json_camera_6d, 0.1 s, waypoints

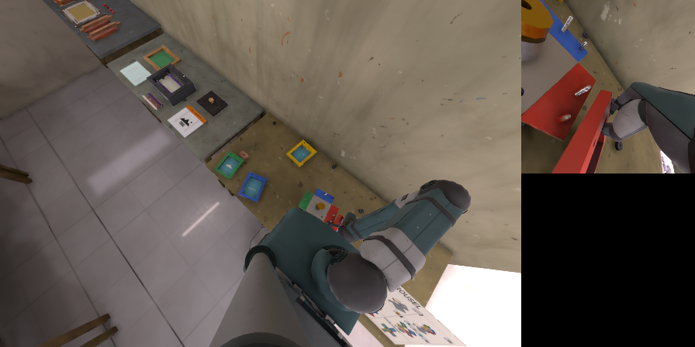R 465 272 959, 15 48 87, 66 -70 27, 3, tips 15 34 124, 16 60 125, 7 44 63. Base. Camera 1892, 0 -36 -93
{"arm": {"position": [0.465, 0.272, 0.959], "rotation": [-0.734, -0.534, 0.421, 0.663, -0.698, 0.270], "gripper": 0.003, "thumb": [0.015, 0.034, 0.124], "index": [0.016, 0.060, 0.125], "middle": [0.007, 0.044, 0.063]}, "base": [0.000, 0.000, 0.000]}

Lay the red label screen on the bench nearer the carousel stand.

{"arm": {"position": [0.484, 0.268, 0.956], "rotation": [-0.742, -0.524, 0.419, 0.654, -0.705, 0.276], "gripper": 0.000, "thumb": [0.019, 0.063, 0.111], "index": [0.021, 0.032, 0.111], "middle": [0.007, 0.044, 0.063]}, "base": [0.000, 0.000, 0.000]}
